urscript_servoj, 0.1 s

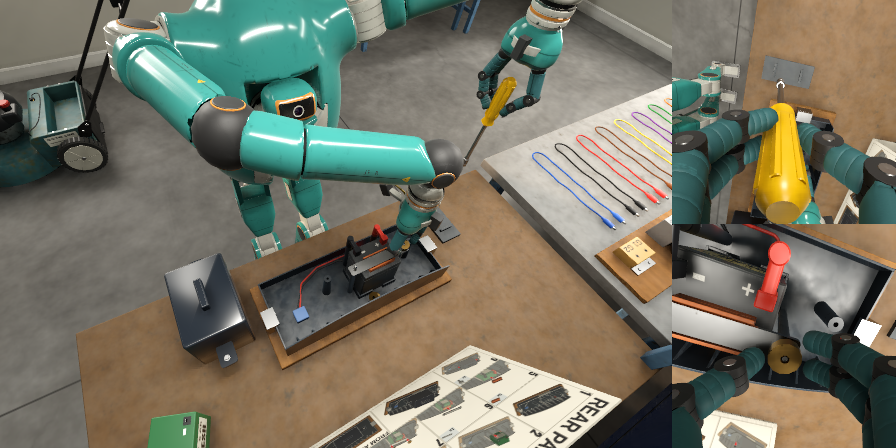R joints 108 15 -87 63 106 -80 -44, 479 99 154, 0 2 -100, -37 93 2, 27, tips 0 -23 145, 12 21 146, -12 21 146. L joints 109 87 -72 103 -64 106 54, 391 317 364, 0 0 -100, 99 16 0, 13, tips 0 16 145, 12 -12 145, -12 -16 146. Torso joints 485. Base. Camera 706 -221 742, -47 30 -83, 47 88 6
servoj([1.8824, 0.2675, -1.5245, 1.0957, 1.8433, -1.3984, -0.7702]) # right
rq_move(201) # right
set_thumb([0.000, -0.023, 0.145]) # right
set_index([0.012, 0.021, 0.146]) # right
set_middle([-0.012, 0.021, 0.146]) # right
servoj([1.9084, 1.5118, -1.2562, 1.8004, -1.1203, 1.8499, 0.9450]) # left
rq_move(228) # left
set_thumb([0.000, 0.016, 0.145]) # left
set_index([0.012, -0.012, 0.145]) # left
set_middle([-0.012, -0.016, 0.146]) # left
set_torso([0.485])
set_base([0.000, 0.000, 0.0000])

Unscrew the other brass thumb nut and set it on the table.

servoj([1.9134, 0.2808, -1.5663, 1.1261, 1.8744, -1.3631, -0.2347]) # right
rq_move(199) # right
set_middle([-0.012, 0.022, 0.146]) # right
servoj([1.9134, 1.5136, -1.2534, 1.8014, -1.1190, 1.8532, 0.9470]) # left
rq_move(255) # left
set_thumb([0.000, -0.005, 0.135]) # left
set_index([0.012, 0.001, 0.139]) # left
set_middle([-0.012, 0.005, 0.137]) # left
set_base([0.000, 0.000, 0.0001])
